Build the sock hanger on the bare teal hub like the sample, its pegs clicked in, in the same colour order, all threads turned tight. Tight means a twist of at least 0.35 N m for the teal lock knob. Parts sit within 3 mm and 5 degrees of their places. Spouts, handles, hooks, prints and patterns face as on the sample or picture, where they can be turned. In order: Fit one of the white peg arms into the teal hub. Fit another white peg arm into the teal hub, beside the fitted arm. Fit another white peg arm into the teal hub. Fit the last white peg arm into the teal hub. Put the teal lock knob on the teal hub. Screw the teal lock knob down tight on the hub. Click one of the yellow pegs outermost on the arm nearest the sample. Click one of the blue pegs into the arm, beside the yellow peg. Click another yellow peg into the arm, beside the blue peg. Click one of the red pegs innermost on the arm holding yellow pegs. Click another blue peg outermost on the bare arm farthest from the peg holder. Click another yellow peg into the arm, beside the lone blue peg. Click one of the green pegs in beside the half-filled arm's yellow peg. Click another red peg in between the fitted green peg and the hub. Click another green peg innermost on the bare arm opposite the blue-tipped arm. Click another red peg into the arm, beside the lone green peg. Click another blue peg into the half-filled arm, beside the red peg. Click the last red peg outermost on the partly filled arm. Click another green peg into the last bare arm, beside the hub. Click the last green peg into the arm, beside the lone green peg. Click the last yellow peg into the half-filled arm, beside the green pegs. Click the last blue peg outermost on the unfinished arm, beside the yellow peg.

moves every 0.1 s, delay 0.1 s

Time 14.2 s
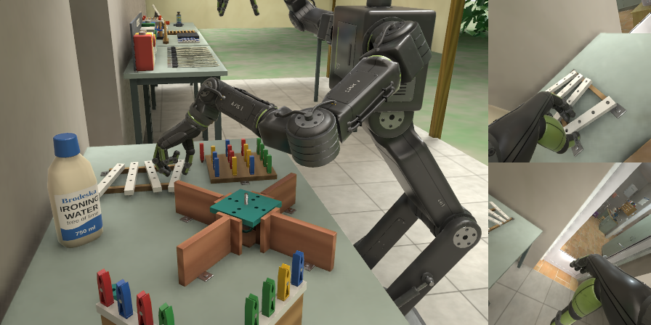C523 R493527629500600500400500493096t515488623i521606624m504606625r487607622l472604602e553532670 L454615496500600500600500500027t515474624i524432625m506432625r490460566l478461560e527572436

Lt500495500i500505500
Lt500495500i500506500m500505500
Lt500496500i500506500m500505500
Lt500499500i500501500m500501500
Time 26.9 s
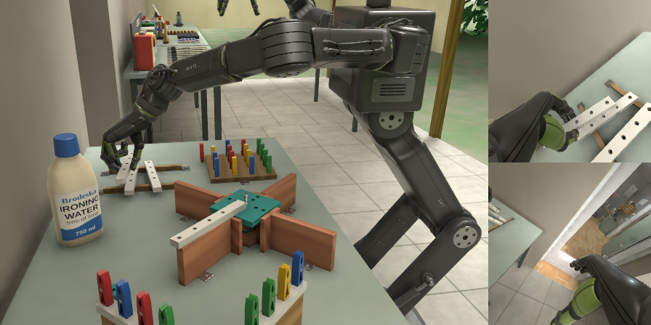C523 R493527629500600500400500493096t515488623i521606624m504606625r487607622l472604602e553532670 L433602475499600500598501519015t515469624i524439626m506439625r490459558l479460553e519528435

L558483463500471499500r500499498l500499499
L557485462500470499500e533490471
L557488461500471499500e533494474
L555490463500474499500e534497476
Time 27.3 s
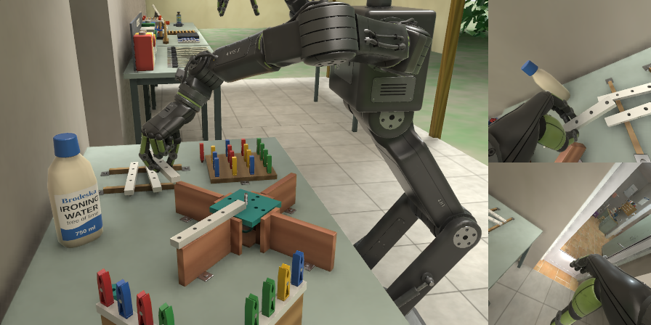C523 R493527629500600500400500493096t515488623i521606624m504606625r487607622l472604602e553532670 L454596461499600500584501555015t515469624i524439626m506439625r490458557l478459552e530524424

L550493467500478499500r500499499l500499499e533500479
L539499475500487499500
L526504483
L514504491
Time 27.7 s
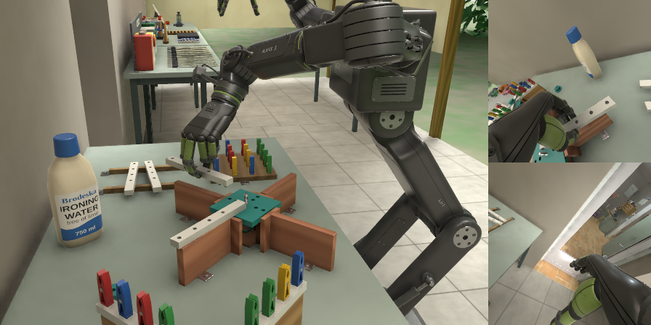C523 R493527629500600500400500493096t515488623i521606624m504606625r487607622l472604602e553532670 L476594446499600500563500578015t515469624i524439626m506439625r490457556l478458551e547526413

hold
hold
hold
L501505501500498500500
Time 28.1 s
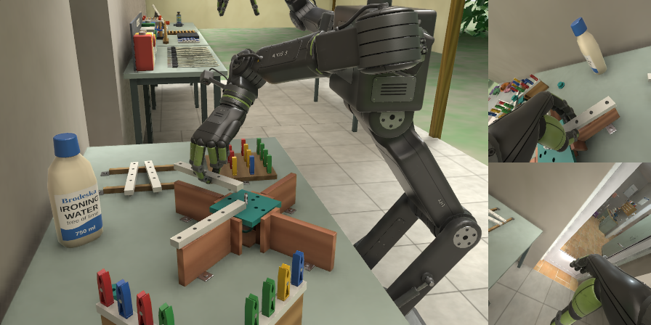C523 R493527629500600500400500493096t515488623i521606624m504606625r487607622l472604602e553532670 L478594445500600500563500578015t515469624i524439626m506439625r490457556l478458551e548526413

L501509501500497501500
L500506501
hold
L501499500500500501500
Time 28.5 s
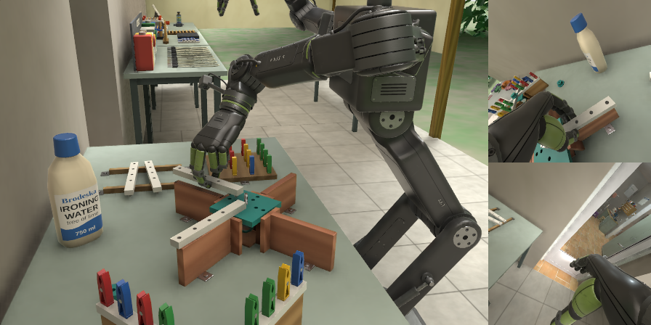C523 R493527629500600500400500493096t515488623i521606624m504606625r487607622l472604602e553532670 L478597445499600500561501580015t515469624i524439626m506439625r490457556l478458551e546527413

hold
hold
L502501499
L502502499
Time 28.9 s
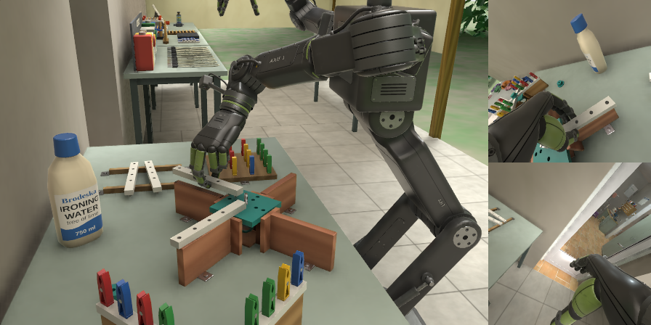C523 R493527629500600500400500493096t515488623i521606624m504606625r487607622l472604602e553532670 L478597445498600500561501580015t515469624i524439626m506439625r490457556l478458551e547527413

L501503499
L501503500
L501503500
L501504500
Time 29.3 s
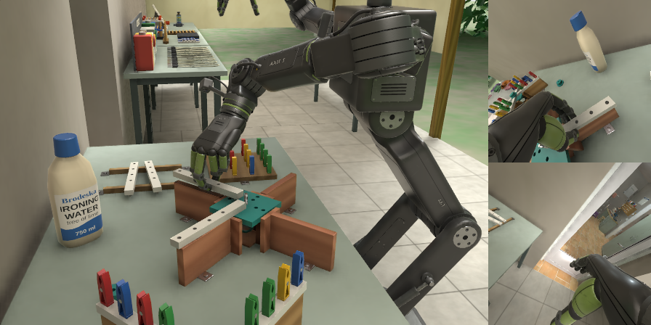C523 R493527629500600500400500493096t515488623i521606624m504606625r487607622l472604602e553532670 L478599445498600500561501580015t515469624i524439626m506439625r490457556l478458551e546528413

L501504500
L501503500
hold
L501500499
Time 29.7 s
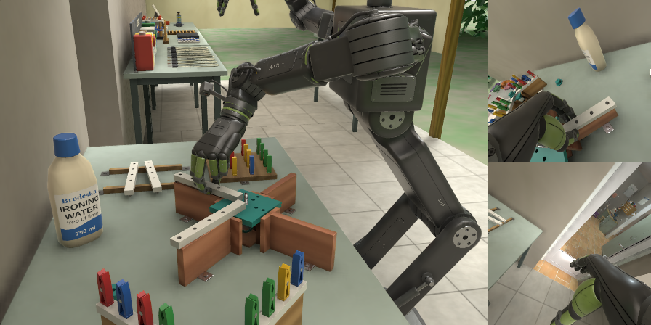C523 R493527629500600500400500493096t515488623i521606624m504606625r487607622l472604602e553532670 L478601445498600500561501579015t515469624i524439626m506439625r490457556l478458551e546528413

hold
hold
Lt502489497i499506498m500505498
Lt501496499i500502499m500502499
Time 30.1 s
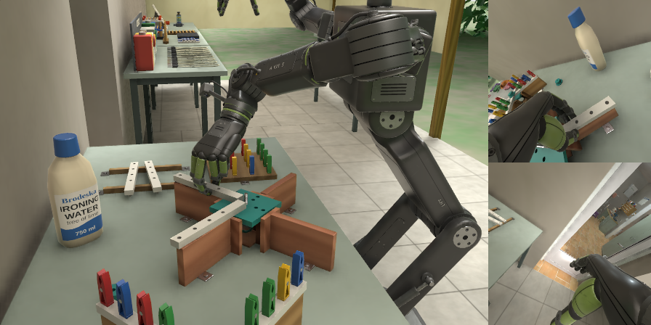C523 R493527629500600500400500493096t515488623i521606624m504606625r487607622l472604602e553532670 L478601445498600500561501580015t515469624i524439626m506439625r490457556l478458551e546528413

Lt500501500i500499500m500499500
Lt500503500i500497500m500497500
Lt500505500i500495500m500495500
hold
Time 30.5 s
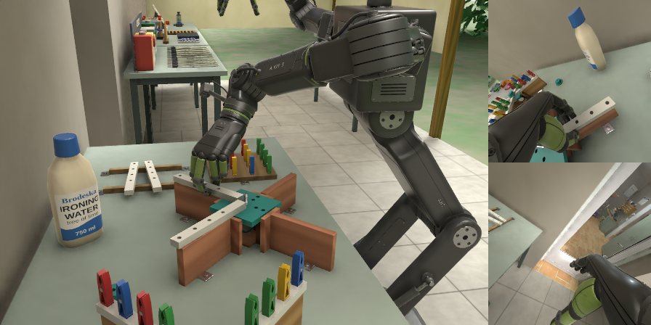C523 R493527629500600500400500493096t515488623i521606624m504606625r487607622l472604602e553532670 L478601445498600500561501580022t515473624i524436625m506435625r490457556l478458551e546528413

L501499500t500501500i500496500m500497500r500501502l500501501
Lr500502506l501503503
L501498500r500501504l501502506
L501494500r500502504l501501504
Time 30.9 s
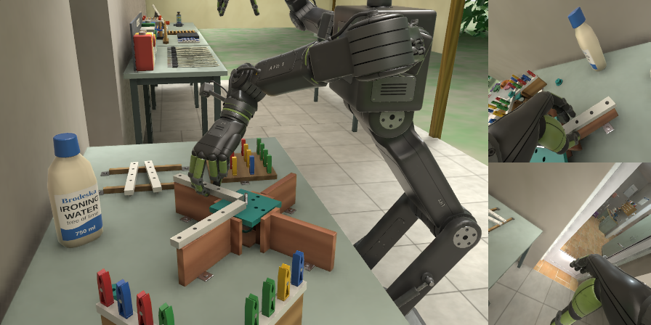C523 R493527629500600500400500493096t515488623i521606624m504606625r487607622l472604602e553532670 L478601445498600500561501580027t515474624i524432625m506433625r490459559l478460553e546528413

L499488502r500501505
L490483510500501500500t500501500l500500502e488490508
L478482520500504500500r500499503e477486515
L464490532499513500500r500500502l500500502e468489521
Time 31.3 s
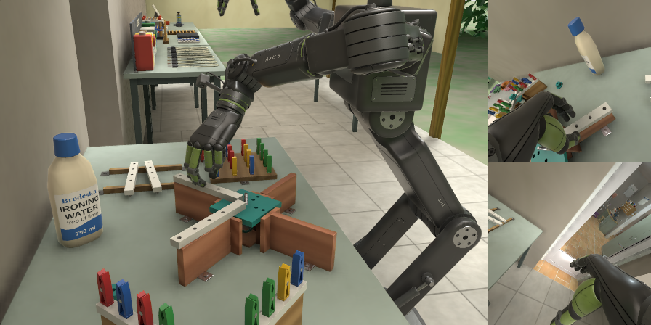C523 R493527628500600500400500493096t515488623i521606624m504606625r487607622l472604602e553532670 L475596448498600500562501579027t515474624i524432626m506433625r490460565l478460557e544526414

L453499542500522499500l500500502e463495526
L449506546500526499500e462500529
L450510545500527500500e464504531
L451514544500527500500l501501501
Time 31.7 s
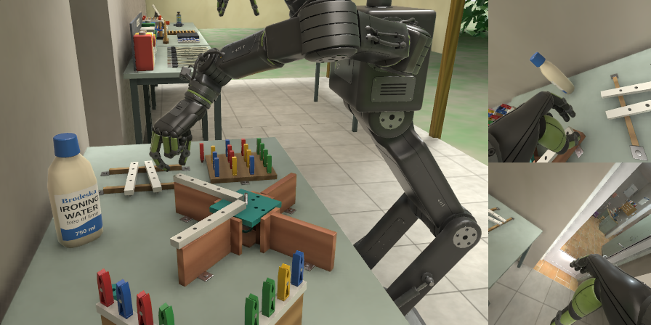C523 R493527629500600500400500493096t515488623i521606624m504606625r487607622l472604602e553532670 L451597469500600500586500551027t515475624i524432626m506432625r490460566l478460559e525524429

L453516542500526500500
L455517540500524501500
L459517536500521501500
L471517526500513501500
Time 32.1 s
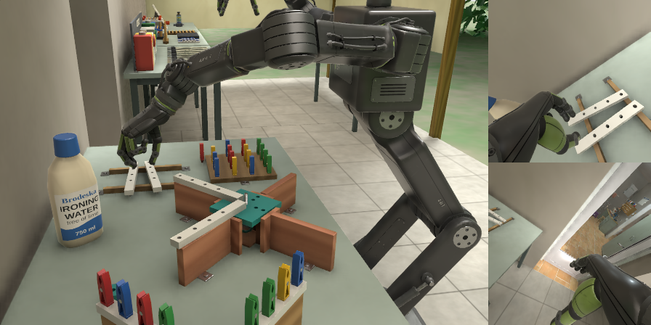C523 R493527629500600500400500493096t515488623i521606624m504606625r487607622l472604602e553532670 L432604487501600500598499517027t515475624i524432626m506432625r490460566l479461560e512531444

L481516516e487512523
L492510506
L499503501
hold
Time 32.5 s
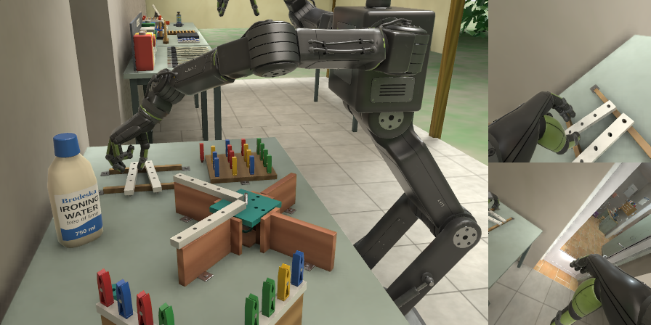C523 R493527629500600500400500493096t515488623i521606624m504606625r487607622l472604602e553532670 L426609492500600500599500513027t515475624i524432626m506432625r490460566l479461560e509534450

hold
hold
hold
hold
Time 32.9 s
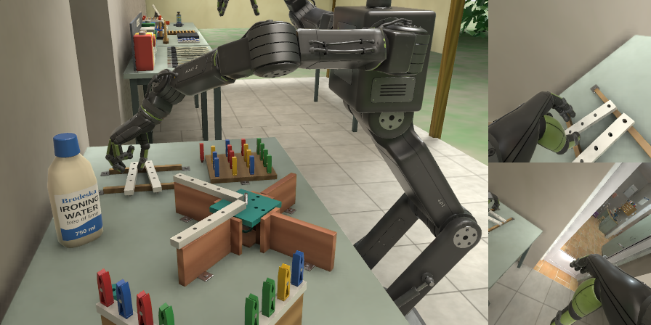C523 R493527629500600500400500493096t515488623i521606624m504606625r487607622l472604602e553532670 L426609491500600500599500513027t515475624i524432626m506432625r490460566l479461560e509534450

L501499498
hold
hold
hold
L501507499
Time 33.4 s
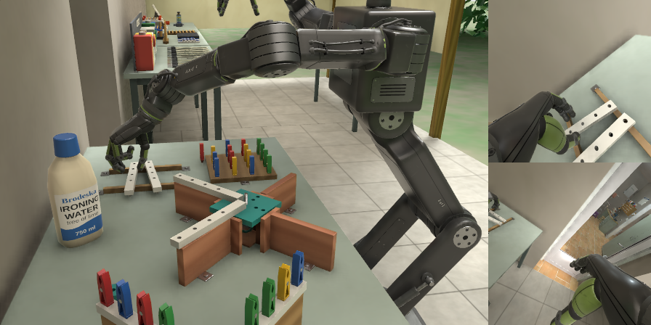C523 R493527629500600500400500493096t515488623i521606624m504606625r487607622l472604602e553532670 L426609491500600500599500513027t515475624i524432626m506432625r490460566l479461560e509534450

L502515499
L502516499
L501512499501501500500t500495500i500506500m500505500
L501506500
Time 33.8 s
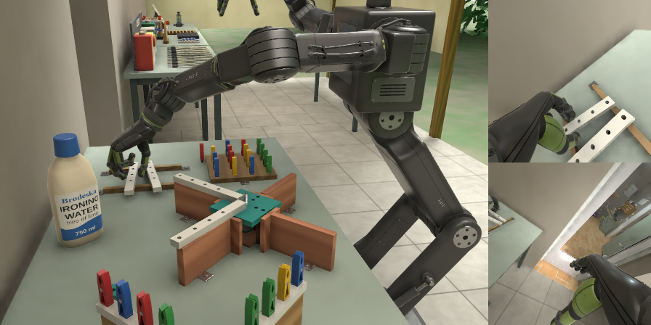C523 R493527629500600500400500493096t515488623i521606624m504606625r487607622l472604602e553532670 L427615491500600500599500513027t515474624i524432626m506433625r490460566l479461560e509538451

L501501499500500500500i500506500m500505500
Lt500496500i500506500m500505500
Lt500501500i500501500m500505500
Lt500498499i499502499m500501499
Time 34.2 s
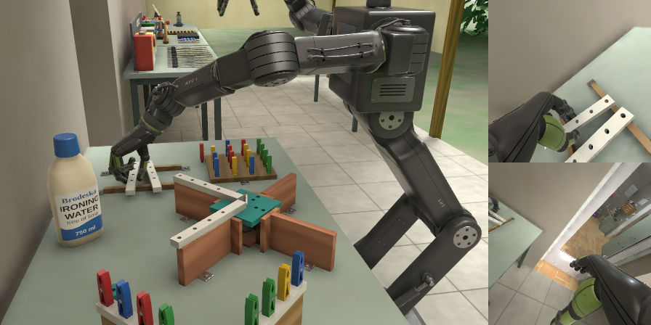C523 R493527629500600500400500493096t515488623i521606624m504606625r487607622l472604602e553532670 L427616491500600500599500513018t515471625i524438626m506438626r490460566l479461560e509539451

Lt501491497i499504498m500502498r500499498l500500498
Lt501485496i499507498m500504498r500500497l500500497
L501497500t501485496i499507498m500506498
L502488500r500500497l501500497
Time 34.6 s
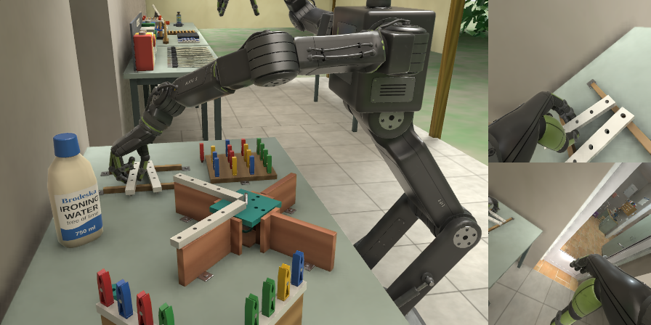C523 R493527629500600500400500493096t515488623i521606624m504606625r487607622l472604602e553532670 L426616491500600500599500513016t515469624i524439625m507439625r491460564l479461558e509538451

L505477498i498508497m499507497r500500497
L520469489500503500500r500500497l501499498e513476478
L537465480500507500500r500500497l500500498
L548466475500512500500
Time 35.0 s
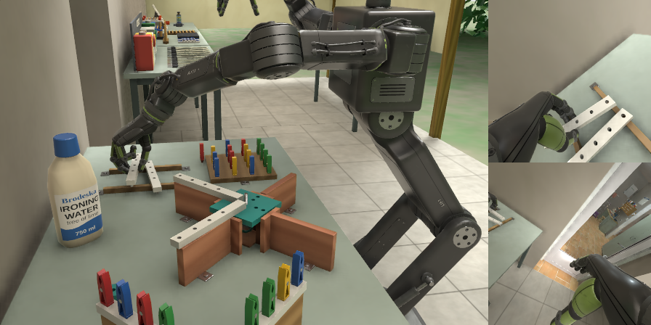C523 R493527629500600500400500493096t515488623i521606624m504606625r487607622l472604602e553532670 L432606488500600500600500509015t515469624i523439625m506439625r491460561l480461555e515529441

R502498498500500500500 L552471474500516500500i499508498r499499497l500500498
L554476473500518499500
L556481472500519499500e554493457
L557488472500518499500r500499499l500499499e557499462
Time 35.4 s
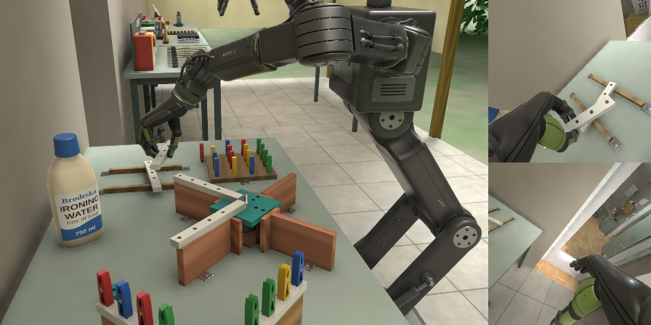C523 R493527629500600500400500493096t515488623i521606624m504606625r487607622l472604602e553532670 L454594477500600500599500486015t515469624i524439626m506439625r490460558l479460553e536524420

L558493472500518499500e562508465
L558496472500518499500e564516471
L558497471500518499500r500499499l500499499e567522477
L559497471500519499500e569526485
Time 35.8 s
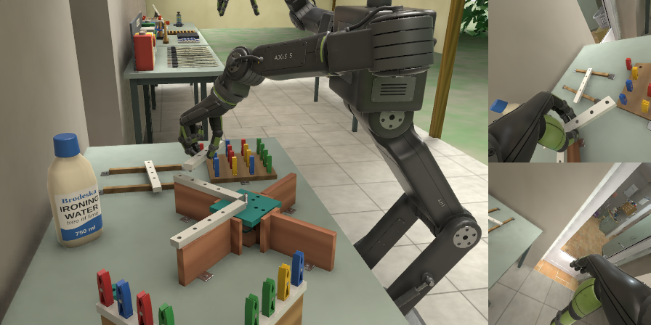C523 R493527629500600500400500493096t515488623i521606624m504606625r487607622l472604602e553532670 L479591465500600500592500460015t515469624i524439626m506439625r490459557l478460552e564531407

L558497471500518499500
L553499474500514499500r499498499l500499500
L546502478500510499500
L533508484500506499500
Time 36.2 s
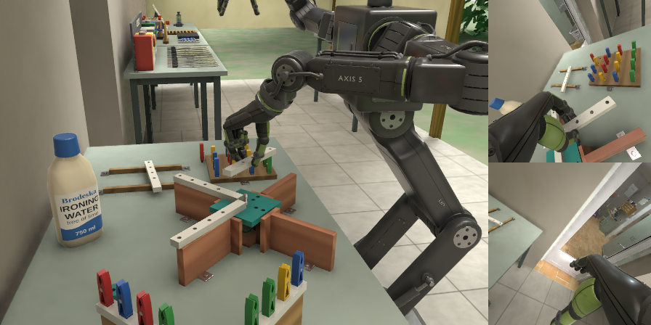C523 R493527628500600500400500493096t515488623i521606624m504606625r487607622l472604602e553532670 L502591453500600501580501440015t515469624i524439626m506439625r490457556l478458551e591544405

L519514490
L508510495
hold
L500500500
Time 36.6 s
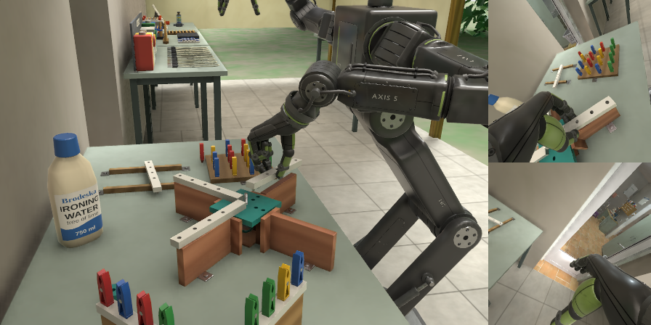C523 R493527629500600500400500493096t515488623i521606624m504606625r487607622l472604602e553532670 L510595449500600501578500437015t515469624i524439626m506439625r489457556l478458551e597547407

hold
hold
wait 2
L499499500
hold
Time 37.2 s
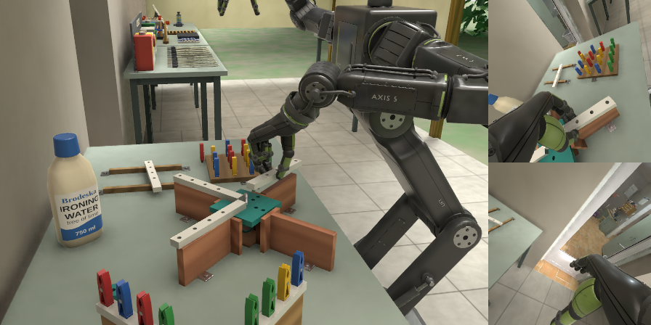C523 R493527629500600500400500493096t515488623i521606624m504606625r487607622l472604602e553532670 L510595449501600501578500437015t515469624i524439626m506439625r489457556l478458551e597547407

hold
hold
L501505501501499500500
L501510501502499500500
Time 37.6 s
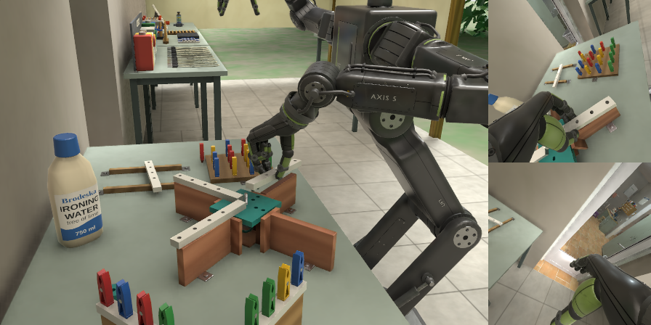C523 R493527629500600500400500493096t515488623i521606624m504606625r487607622l472604602e553532670 L510596449501600501578500438015t515469624i524439626m506439625r489457556l478458551e597547407

L501508501502499500500
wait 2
L500499500
hold
L499500500501500499500
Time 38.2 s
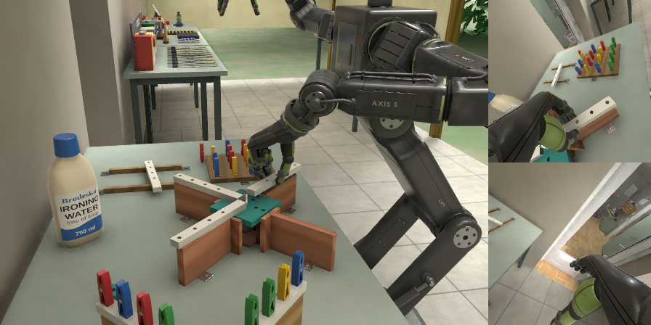C523 R493527629500600500400500493096t515488623i521606624m504606625r487607622l472604602e553532670 L510598449501600503579501439015t515469624i524439626m506439625r489457556l478458551e598547407

L499502500501501498500
L499503500
L500503500
L500504500
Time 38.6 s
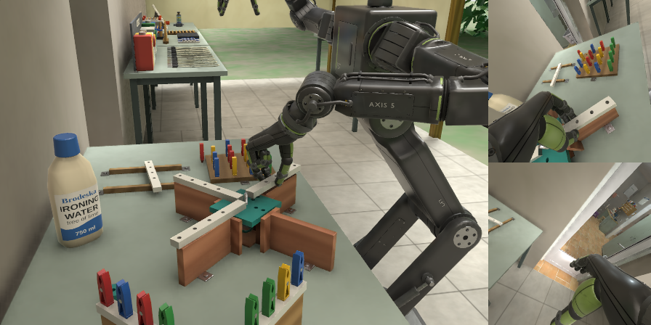C523 R493527629500600500400500493096t515488623i521606624m504606625r487607622l472604602e553532670 L509599450503600504578500438015t515469624i524439626m506439625r489457556l478458551e596546406

L501504500
L500504500
L500504500
L500502500
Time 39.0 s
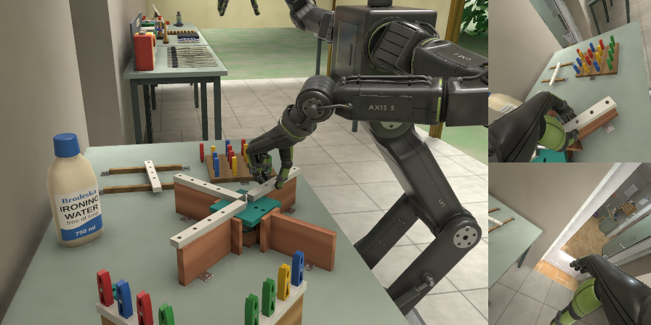C523 R493527629500600500400500493096t515488623i521606624m504606625r487607622l472604602e553532670 L509601450502600504578500438015t515469624i524439626m506439625r489457556l478458551e596546406

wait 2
Lt501493499i499504499m500503499
Lt501500500i500501500m500501500
Lt500502500i500498500m500498500
Lt500504500i500496500m500496500
Lt500504500i500495500m500495500
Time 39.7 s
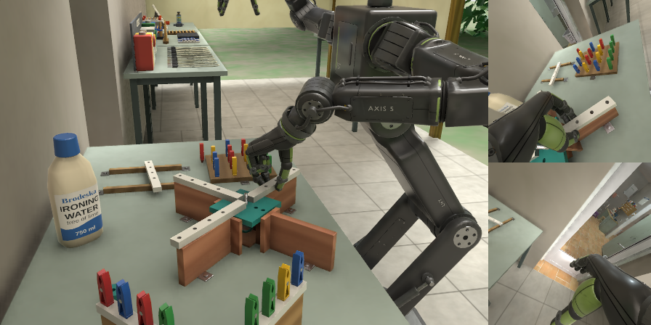C523 R493527629500600500400500493096t515488623i521606624m504606625r487607622l472604602e553532670 L509601450502600504578500438019t515472624i524438626m506438625r489457556l478458551e596546406

Lt500502500i500494500m500495500r500501501l500500501
Lr500502504l501502503
Li500498500r500501503l501503504
L500496500r500502506l500501504
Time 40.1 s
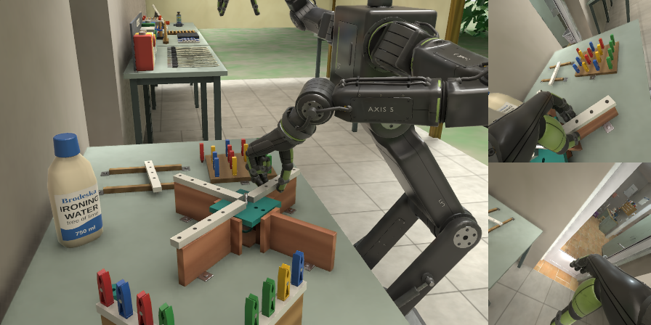C523 R493527629500600500400500493096t515488623i521606624m504606625r487607622l472604602e553532670 L509602450503600504578500438027t515475624i524432626m506433625r490458558l478459553e596546406

L501491500r500500504l500500502
L494487504r500500504l500500502
L481484512r500500502
L467488520500494500500r500500502l501500502
